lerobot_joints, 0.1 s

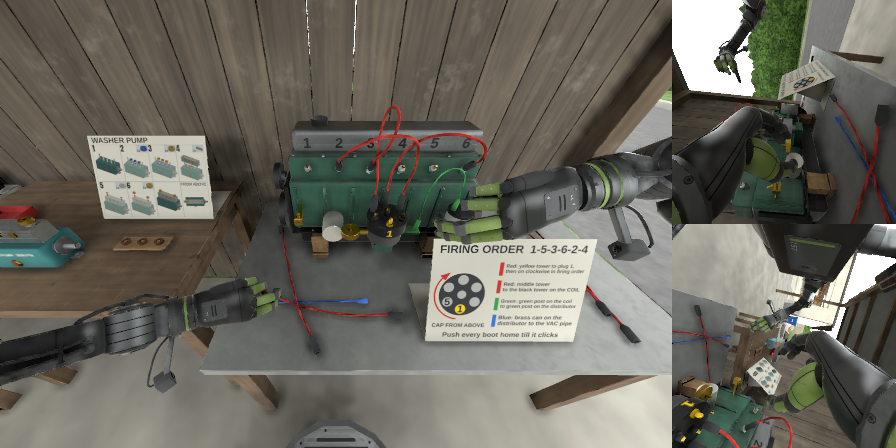R joints 56 77 -31 117 -39 66 66, 386 -194 446, 64 58 -51, -67 74 1, 68, tips 15 5 124, 24 88 125, 6 88 125, -10 40 66, -22 39 60. L joints 78 83 -111 132 23 10 -8, 376 157 223, 71 -36 -61, 17 92 -35, 32, tips 15 -23 124, 24 -70 126, 6 -70 125, -10 -41 66, -22 -39 59. Torso joints 400. Base. Head 0 41. Camera 105 0 677, 75 0 -66, 0 -100 0
{"right_j1.pos": 56.0, "right_j2.pos": 76.7, "right_j3.pos": -30.9, "right_j4.pos": 117.3, "right_j5.pos": -39.1, "right_j6.pos": 66.2, "right_j7.pos": 65.9, "right_grip.pos": 71, "right_thumb_x.pos": 15.0, "right_thumb_y.pos": 5.3, "right_thumb_z.pos": 124.2, "right_index_x.pos": 23.9, "right_index_y.pos": 87.9, "right_index_z.pos": 125.2, "right_middle_x.pos": 6.2, "right_middle_y.pos": 88.2, "right_middle_z.pos": 125.2, "right_ring_x.pos": -10.0, "right_ring_y.pos": 40.3, "right_ring_z.pos": 66.0, "right_little_x.pos": -21.6, "right_little_y.pos": 38.8, "right_little_z.pos": 59.8, "left_j1.pos": 77.7, "left_j2.pos": 82.8, "left_j3.pos": -111.2, "left_j4.pos": 131.7, "left_j5.pos": 23.2, "left_j6.pos": 9.7, "left_j7.pos": -8.0, "left_grip.pos": 33, "left_thumb_x.pos": 15.2, "left_thumb_y.pos": -23.3, "left_thumb_z.pos": 124.5, "left_index_x.pos": 23.9, "left_index_y.pos": -70.0, "left_index_z.pos": 125.6, "left_middle_x.pos": 6.0, "left_middle_y.pos": -70.2, "left_middle_z.pos": 125.2, "left_ring_x.pos": -9.7, "left_ring_y.pos": -40.6, "left_ring_z.pos": 66.0, "left_little_x.pos": -21.6, "left_little_y.pos": -38.5, "left_little_z.pos": 59.5, "t1.pos": 399.8, "forward.pos": 0.0, "left.pos": 0.0, "turn_left.pos": 0.0, "pan.pos": 0.0, "tilt.pos": 41.3}

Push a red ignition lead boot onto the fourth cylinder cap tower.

{"right_j1.pos": 56.0, "right_j2.pos": 76.7, "right_j3.pos": -30.9, "right_j4.pos": 117.3, "right_j5.pos": -39.1, "right_j6.pos": 66.2, "right_j7.pos": 65.8, "right_grip.pos": 71, "right_thumb_x.pos": 15.1, "right_thumb_y.pos": 5.4, "right_thumb_z.pos": 124.2, "right_index_x.pos": 23.8, "right_index_y.pos": 88.4, "right_index_z.pos": 124.8, "right_middle_x.pos": 6.0, "right_middle_y.pos": 88.1, "right_middle_z.pos": 125.3, "right_ring_x.pos": -10.0, "right_ring_y.pos": 40.3, "right_ring_z.pos": 66.1, "right_little_x.pos": -21.4, "right_little_y.pos": 38.8, "right_little_z.pos": 59.8, "left_j1.pos": 68.5, "left_j2.pos": 77.7, "left_j3.pos": -104.4, "left_j4.pos": 130.1, "left_j5.pos": 32.8, "left_j6.pos": 3.7, "left_j7.pos": -10.6, "left_grip.pos": 33, "left_thumb_x.pos": 15.2, "left_thumb_y.pos": -23.2, "left_thumb_z.pos": 124.6, "left_index_x.pos": 23.9, "left_index_y.pos": -69.2, "left_index_z.pos": 125.1, "left_middle_x.pos": 6.1, "left_middle_y.pos": -69.8, "left_middle_z.pos": 124.8, "left_ring_x.pos": -9.8, "left_ring_y.pos": -40.7, "left_ring_z.pos": 65.7, "left_little_x.pos": -21.5, "left_little_y.pos": -39.0, "left_little_z.pos": 59.2, "t1.pos": 399.8, "forward.pos": 0.1, "left.pos": -0.2, "turn_left.pos": 0.0, "pan.pos": 0.0, "tilt.pos": 41.3}
